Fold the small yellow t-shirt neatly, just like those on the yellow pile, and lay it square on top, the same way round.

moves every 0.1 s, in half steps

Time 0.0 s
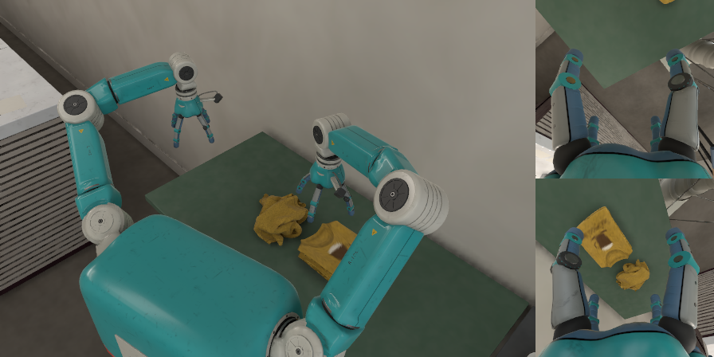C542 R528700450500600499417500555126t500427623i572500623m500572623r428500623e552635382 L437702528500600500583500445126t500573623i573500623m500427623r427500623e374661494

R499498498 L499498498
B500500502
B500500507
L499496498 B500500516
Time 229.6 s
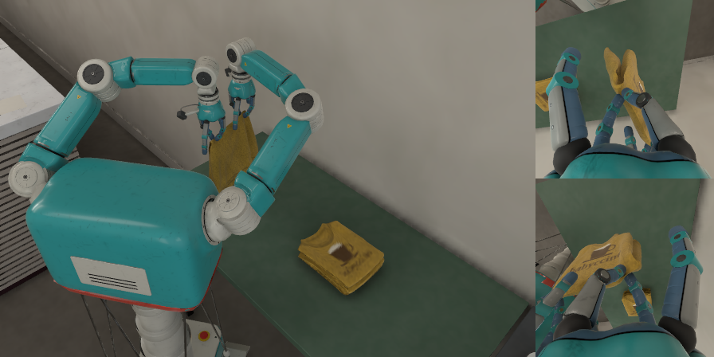C542 R471703554497600501597503476001t500493625i575500622m500508625r424500622e518664496 L451703525500600500403500524000t500503625i575500622m500490625r424500622e381654523

L499498498 B485509588
B486511597
R496498502500498500500 B487513600
B488515599
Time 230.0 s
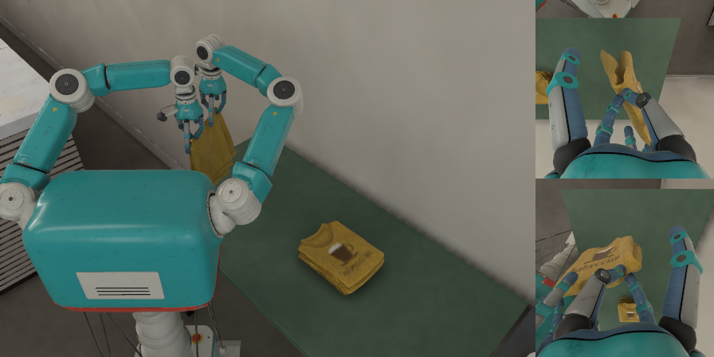C542 R451703559497600500600503495001t500493625i575500622m500508625r424500622e506664512 L436703527500600500400500506000t500503625i575500622m500490625r424500622e366654511

B488517592
B489520583
B490522578
B491524567
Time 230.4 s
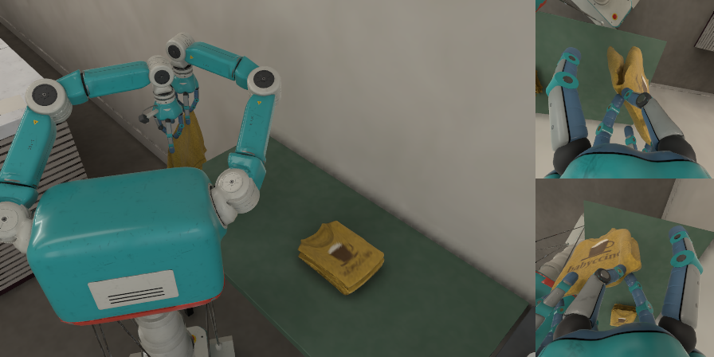C542 R427703562497600499599503516001t500493625i575500622m500508624r424500622e492664527 L419703528500600500401500484000t500503624i575500622m500490625r424500622e355654498

R502498499 B493526554
B495528540
B496530521
R503498501 L502498499 B494531508
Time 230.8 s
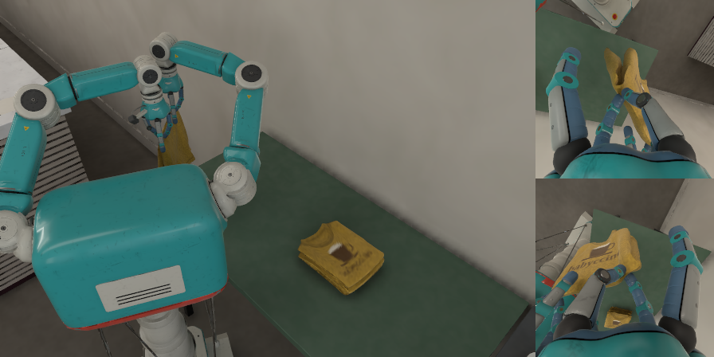C542 R417703563497600499597503525001t500493625i575500622m500507624r424500622e484664535 L412704529500600500403500476000t500503624i575500622m500490625r424500622e350654492

B485531503
R507492492501502502500 L506494490 B473530511
B463528522
B454526523
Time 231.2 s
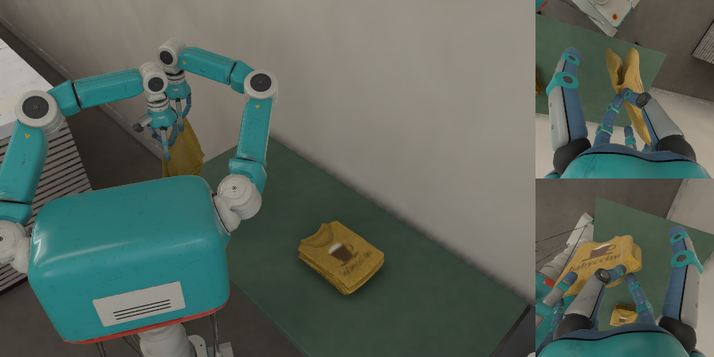C542 R424703550496600499598504520001t500493625i575500622m500507624r424500622e490664522 L419703516500600500402500479000t500503624i575500622m500490625r424500622e355654484

R499498498 B445525524
B438524524
B434523525
B433522525
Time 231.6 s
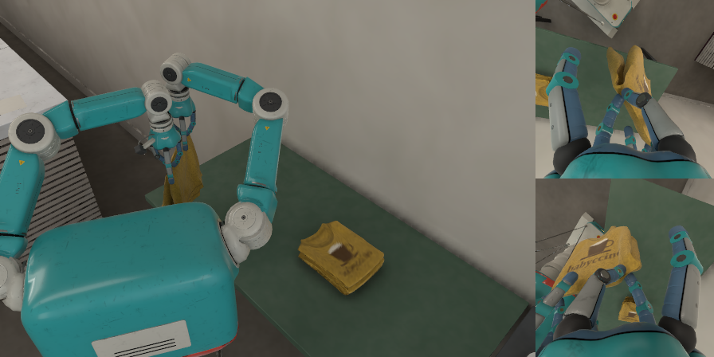C542 R431703525496600499598504520001t500493625i575500622m500507624r424500622e496664498 L425703490500600500402500479000t500503624i575500622m500490625r424500622e361654460

B433521525
B435519525
B440518525
B448518526
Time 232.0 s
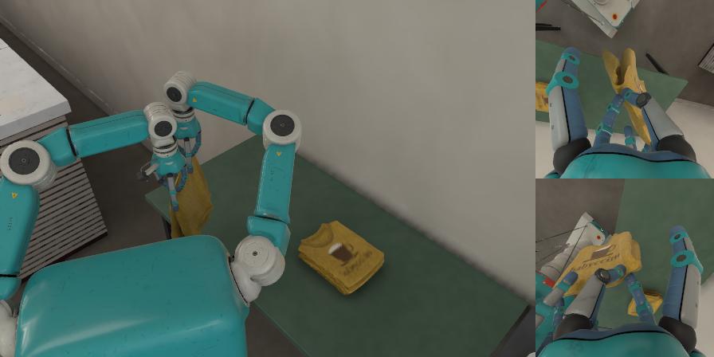C542 R437703500496600500598504520001t500493625i575500622m500507624r424500622e502664473 L431703465500600500402500479000t500503624i575500622m500490625r424500622e367654434

B457517526
B468517526
B479516526
B489516524
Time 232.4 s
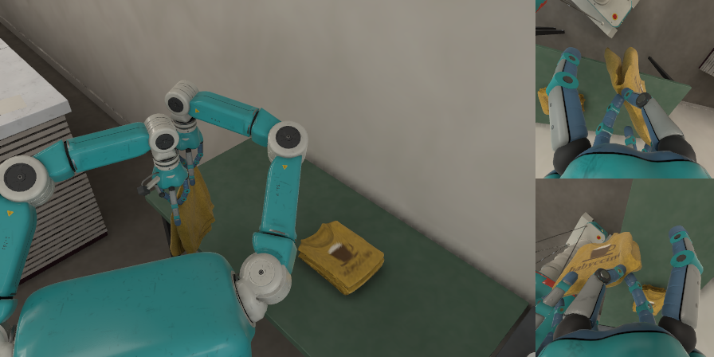C542 R438703490496600500598504522001t500493625i575500622m500507624r424500622e505664461 L433703456500600500402500478000t500503624i575500622m500490625r424500622e370654422

B494517513
R499500503 B496517490
L505498497 B497518470
R506494495 B497517454
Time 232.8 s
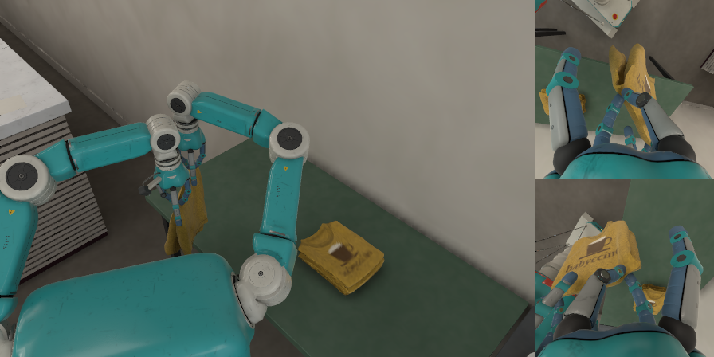C542 R443703490496600499598504518001t500493625i575500622m500507624r424500622e506664459 L436703455500600500402500482000t500503624i575500622m500490625r424500622e370654422

B497515443
R502498499 B497513437
L501498502 B497512430
B498509428
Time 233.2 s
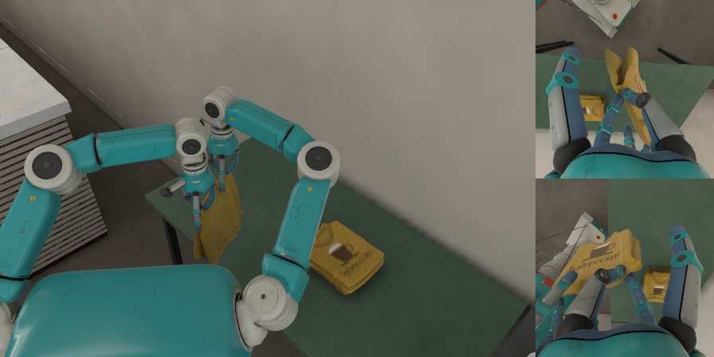C542 R466703483496600500600504498001t500493625i575500622m500508624r424500622e521664441 L452703451500600500400500502000t500503624i575500622m500490625r424500622e381654431

R501496497 B498506429
L500498500 B498503426
B499501427
B500498433
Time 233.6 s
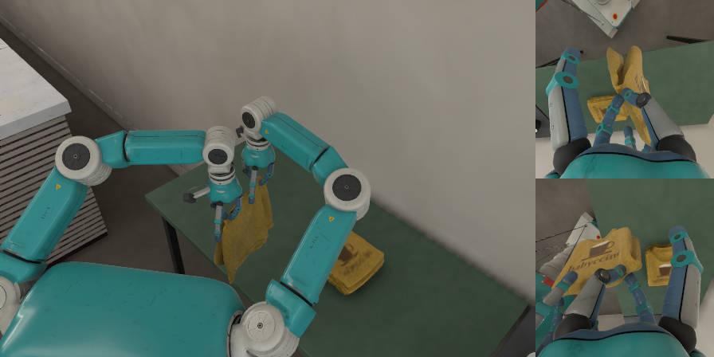C542 R486703472496600501598504479001t500493625i575500622m500507624r424500622e534664418 L467703443500600500402500521000t500503624i575500622m500490625r424500622e395654438

B501495439
B501493446
B501491456
B501489469
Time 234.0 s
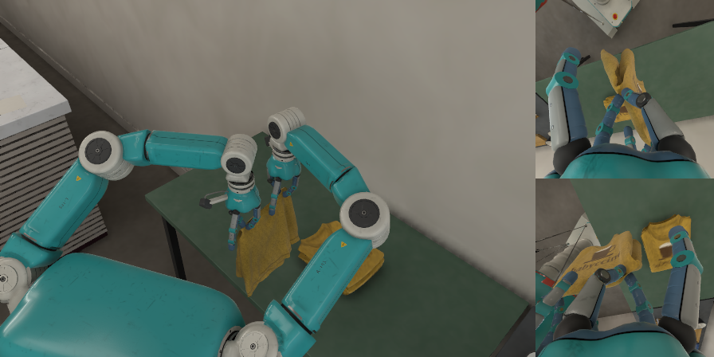C542 R502703461496600502593504464001t500493625i575500622m500507624r424500622e540664399 L478703435500600500407500536000t500503624i575500622m500490625r424500622e406654442

R498498501 L498498501 B501488481
R498498501
R497496499 L497496499
L496496497
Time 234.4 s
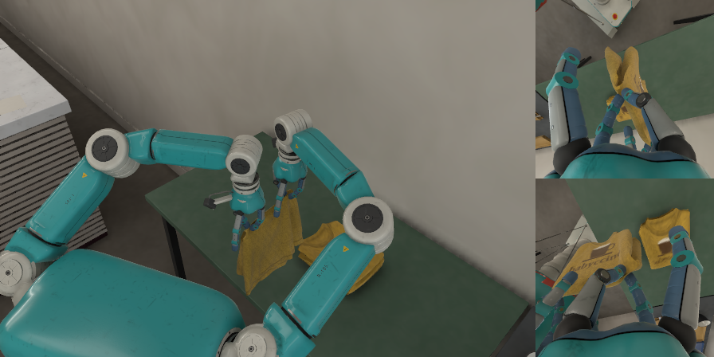C542 R505703459496600502592504460001t500493625i575500622m500507624r424500622e541664396 L480703435500600500408500540000t500503624i575500622m500490625r424500622e409654444

hold
hold
hold
hold
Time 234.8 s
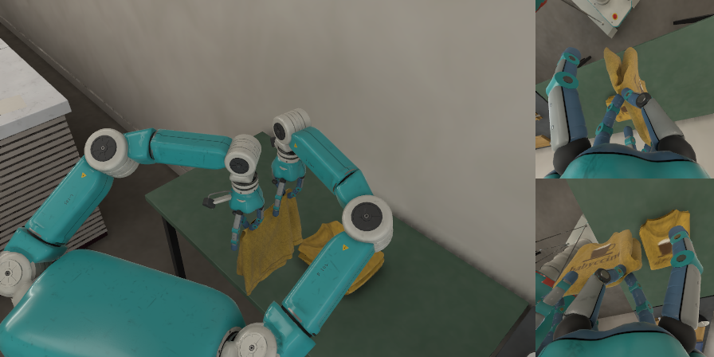C542 R505703460497600502592504460001t500493625i575500622m500507624r424500622e541664397 L480703435500600500408500539000t500503624i575500622m500490625r424500622e408654444

hold
hold
hold
B500500500
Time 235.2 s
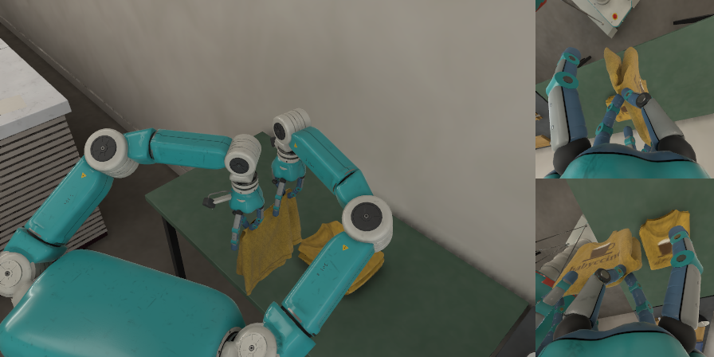C542 R505703460497600502592504461001t500493625i575500622m500507624r424500622e541664397 L480703435500600500408500539000t500503624i575500622m500490625r424500622e408654444

hold
hold
hold
R499494494
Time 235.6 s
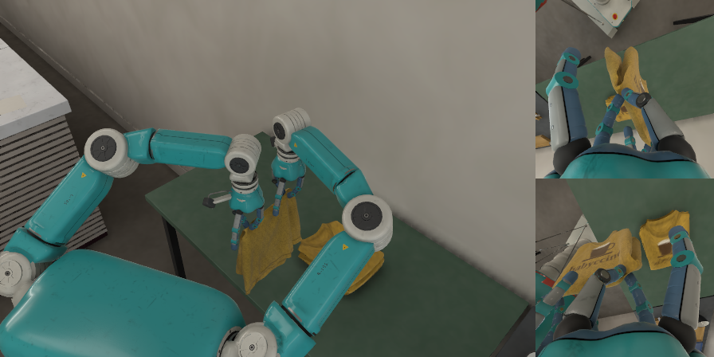C542 R505703460497600502592504461001t500493625i575500622m500507624r424500622e541664397 L480703435500600500408500539000t500503624i575500622m500490625r424500622e408654444

hold
hold
hold
hold
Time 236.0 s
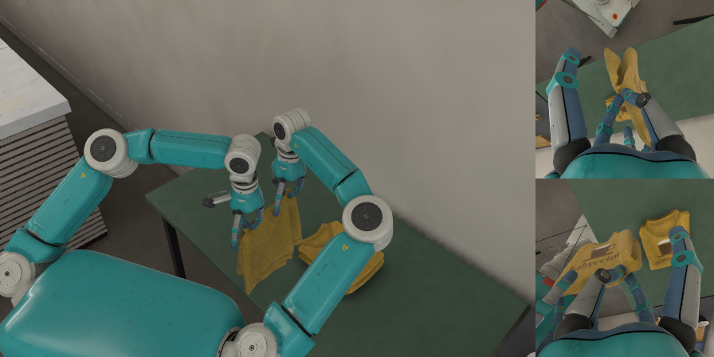C542 R505703460497600502592504461001t500493625i575500622m500507624r424500622e541664397 L480703435500600500408500539000t500503624i575500622m500490625r424500622e408654444

hold
hold
hold
hold
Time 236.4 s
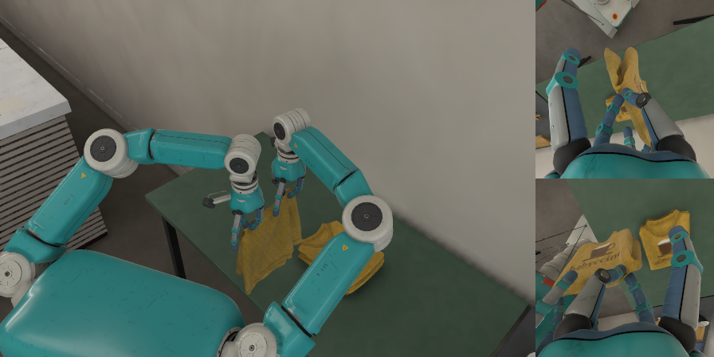C542 R505703460497600502592504461001t500493625i575500622m500507624r424500622e541664397 L480703435500600500408500539000t500503624i575500622m500490625r424500622e408654444

hold
hold
hold
hold
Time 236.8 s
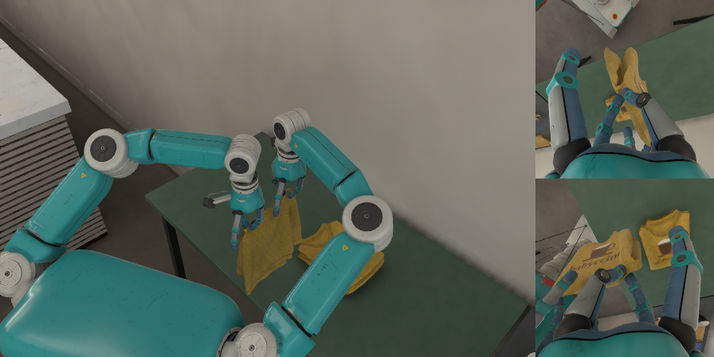C542 R505703460496600502592504461001t500493625i575500622m500507624r424500622e541664397 L480703435500600500408500539000t500503624i575500622m500490625r424500622e408654444

R497496499 B500500498
R496498500 L497496499 B500500496
R493498499 L495496498 B501500494
R493496499500498500500 L495496498500498500500 B501500492
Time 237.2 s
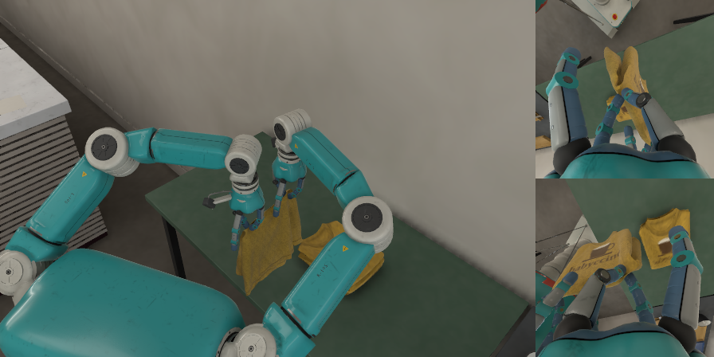C542 R505703459497600502591504459001t500493625i575500622m500507624r424500622e541664396 L480703435500600500409500540000t500503624i575500622m500490625r424500622e409654444

R492496502 L494498501 B501499491
R488496504500496500500 L492498502500496500500 B501499489
R488496507 L490496503500496500500 B501499487
R486496507502496499500 L488496502500496500500 B502498485
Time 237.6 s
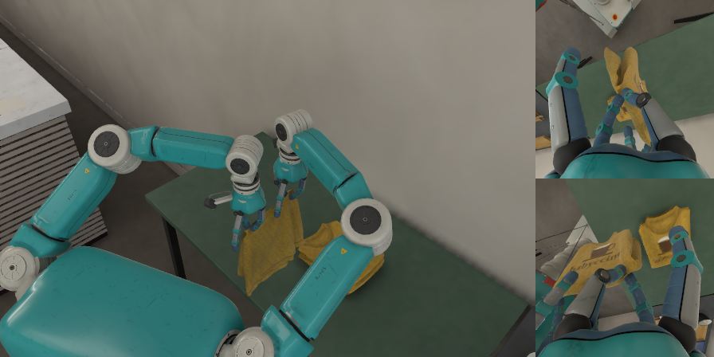C542 R506703459497600501591504459001t500493625i575500622m500507624r424500622e540664394 L481703434500600500409500541000t500503624i575500622m500490625r424500622e410654446

R484496508502496499500 L488498502500496500500 B502497484
R481498510500494500500 L488498507500494500500 B501497484
R477498512500494500500 L484496508500494500500 B501496482
R477496512500494500500 L482496505500494500500 B502495480
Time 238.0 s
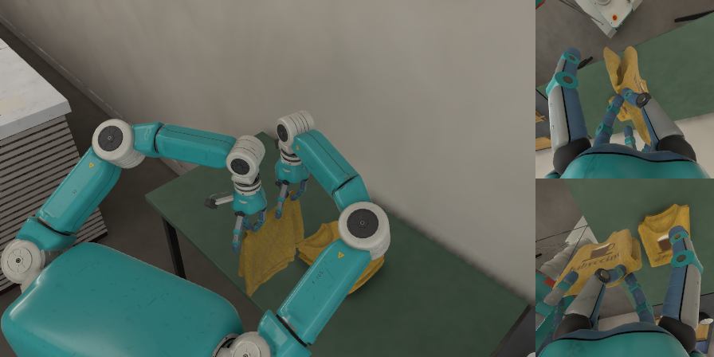C542 R507703458497600502591504458001t500493625i575500622m500507624r424500622e538664392 L481703434500600500409500542000t500503624i575500622m500490625r424500622e411653450

R478498514500492500500 L483498507500492500500 B502494480
R477498517500492500500 L481498512500492500500 B501493481
R471496518500492500500 L479498511500492500500 B500492480
R470496516500492500500 L477496508500492500500 B500491478
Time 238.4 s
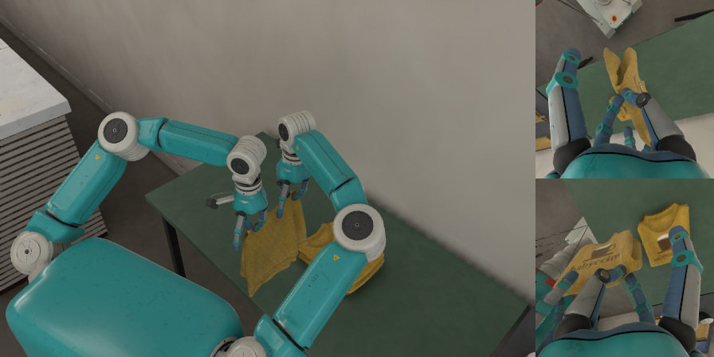C542 R507703458497600502590504457001t500493625i575500622m500507624r424500622e536664391 L482703434500600500410500543000t500503624i575500622m500490625r424500622e413652456

R474498516500492500500 L480496508500492500500 B500490477
R475498518500492500500 L482498509500492500500e481488508 B500489477
R472498519502492499500 L479498511500490500500 B500488477
R469496519502490499500 L476496510500490500500 B500487478
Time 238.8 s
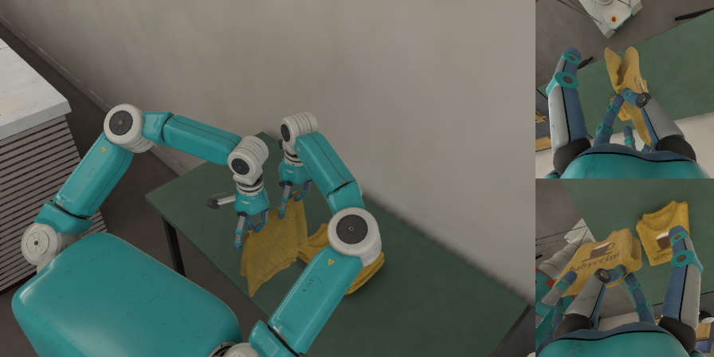C542 R509703457497600502590504456001t500493625i575500622m500507624r424500622e533664389 L483703434500600500410500543000t500503624i575500622m500490625r424500622e416650461

R467496519500490500500 L476496510500490500500 B499486479
R467496519500490500500 L479498511501490502500 B499485479
R470496516500492500500 L478496509501492502500 B499484477
R476496515500492500500 L481496508500492500500 B499483479
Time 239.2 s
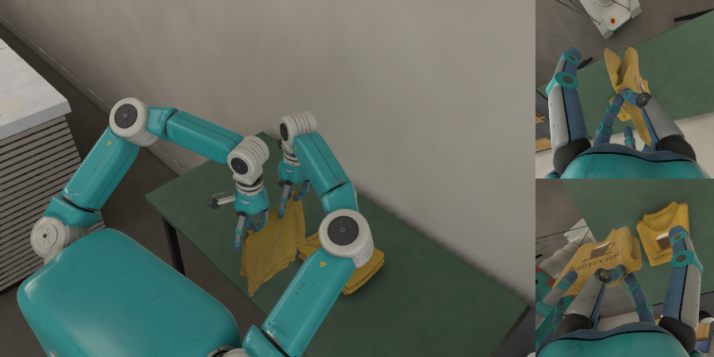C542 R508703458497600502590504457001t500493625i575500622m500507624r424500622e529664388 L483703434500600500410500543000t500503624i575500622m500490625r424500622e418649465

R473498517500492500500 L481498510500492500500 B499482479
R471496518502492499500 L478498509500492500500 B499481480
R474496516502492499500 L480498508500492500500 B498480482
R474496516500492500500 L481496508500492500500 B498479483
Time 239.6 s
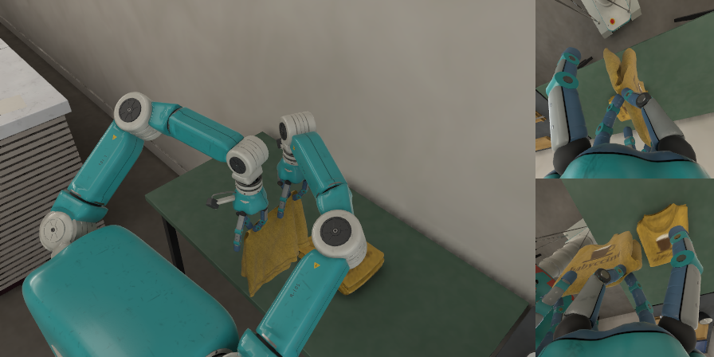C542 R508703458497600502590504458001t500493625i575500622m500507624r424500622e526665388 L482703434500600500409500542000t500503624i575500622m500490625r424500622e419648470

R477496512500494500500 L483496507500494500500 B499478481
R482498509500494500500 L487498505500494500500 B499478484
R481498512500494500500 L489498508500494500500 B498477489
R478496514500494500500 L484496508500494500500 B498476488
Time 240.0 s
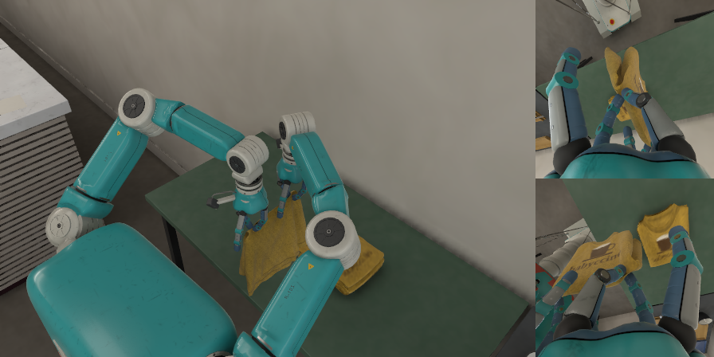C542 R507703459497600502591504458001t500493625i575500622m500507624r424500622e522665388 L482703434500600500409500542000t500503624i575500622m500490625r424500622e421647473

R481496508 L484496504 B499476487
R491498505500496500500 L492498502502496499500 B499475491
R490498507500496500500 L495498503500496500500e491492500 B499475495
R484496508500496500500 L488496504500496500500
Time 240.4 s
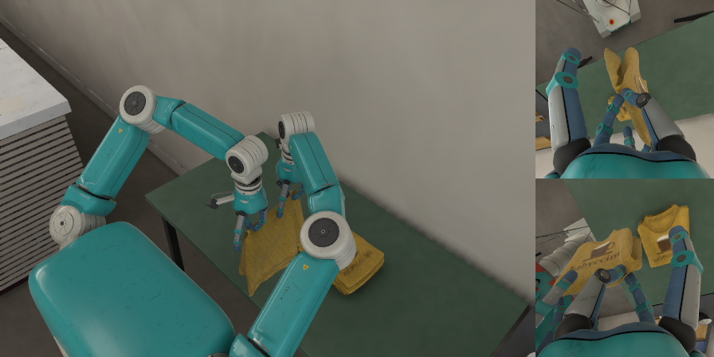C542 R507703459497600501591504459001t500493625i575500622m500507624r424500622e520665388 L482703434500600500409500541000t500503624i575500622m500490625r424500622e422646474

R489496506 L492496502
R495496503 L496498502
hold
R498498501502498499500 L498498501500498500500
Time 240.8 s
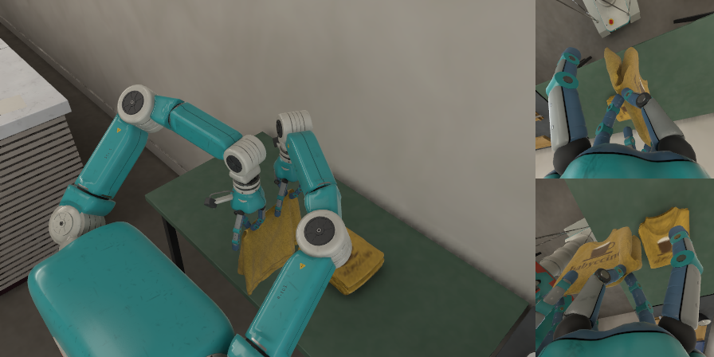C542 R506703460496600501591504459001t500493625i575500622m500507624r424500622e519665389 L481703435500600500409500540000t500503624i575500622m500490625r424500622e421646475

L496496497
R498496496500500500500
hold
hold
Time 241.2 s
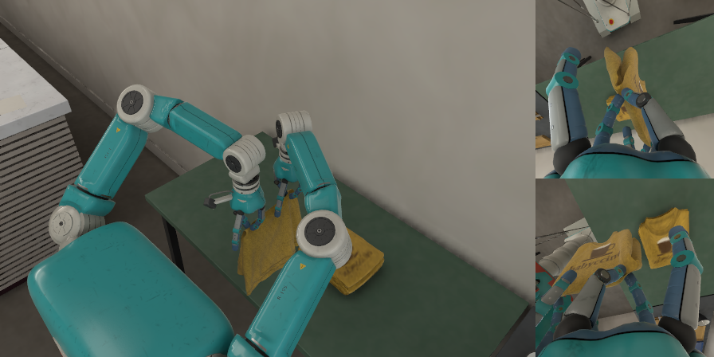C542 R506703459497600502592504460001t500493625i575500622m500507624r424500622e519665389 L481703435500600500408500540000t500503624i575500622m500490625r424500622e421646475

B500500500
hold
hold
hold
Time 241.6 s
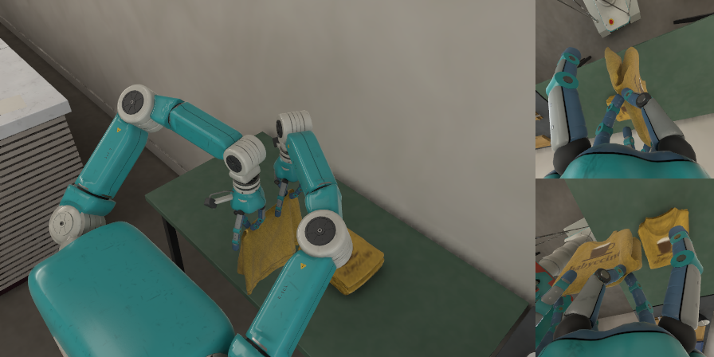C542 R506703460497600502592504460001t500493625i575500622m500507624r424500622e519665389 L481703435500600500408500540000t500503624i575500622m500490625r424500622e421646475

hold
hold
hold
hold
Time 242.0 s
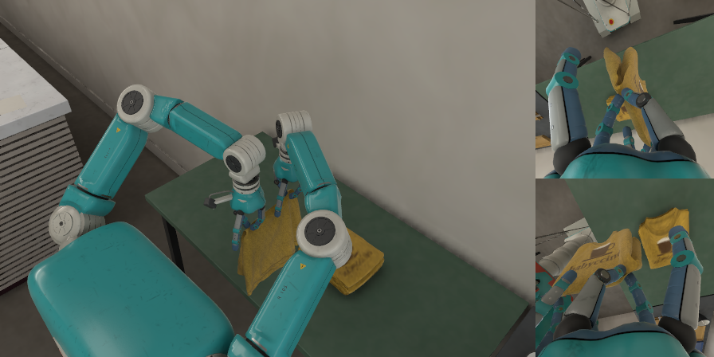C542 R506703460497600502592504460001t500493625i575500622m500507624r424500622e519665389 L481703435500600500408500540000t500503624i575500622m500490625r424500622e421646475

hold
hold
hold
hold
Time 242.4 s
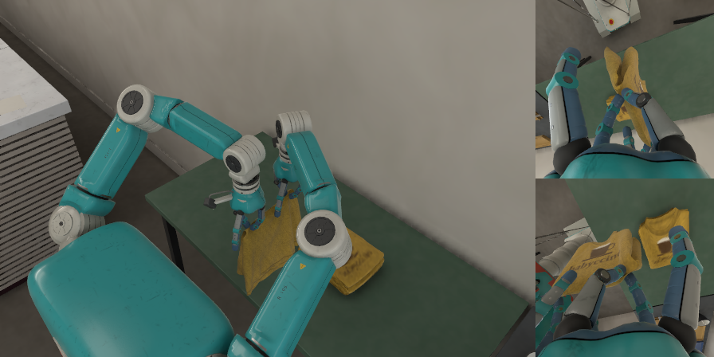C542 R506703459497600502592504460001t500493625i575500622m500507624r424500622e519665389 L481703435500600500408500540000t500503624i575500622m500490625r424500622e421646475

hold
hold
hold
B507500496
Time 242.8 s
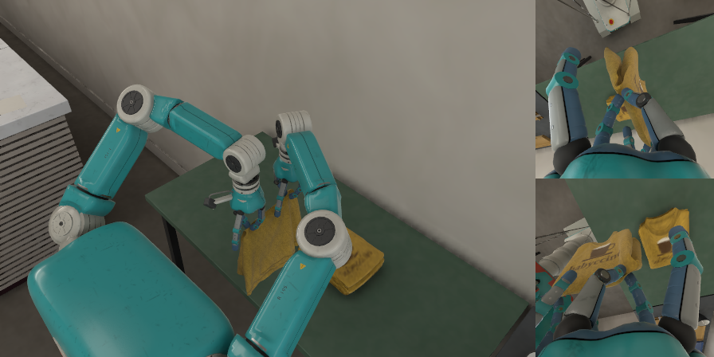C542 R506703459497600502591504460001t500493625i575500622m500507624r424500622e519665389 L481703435500600500408500540000t500503624i575500622m500490625r424500622e421646475

B520500488
B534499482
B545500479
B552500474
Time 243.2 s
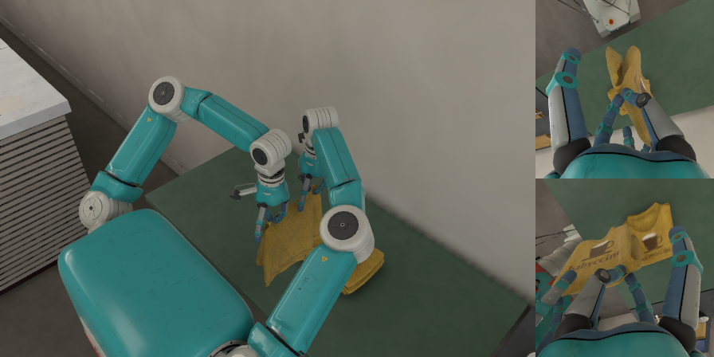C542 R524703464497600502588504453001t500493625i575500622m500507624r424500622e530665392 L498703442500600500411500546000t500503624i575500622m500490625r424500622e437646484

B555499471
R500496496 B555497473
B550497479
B539496489
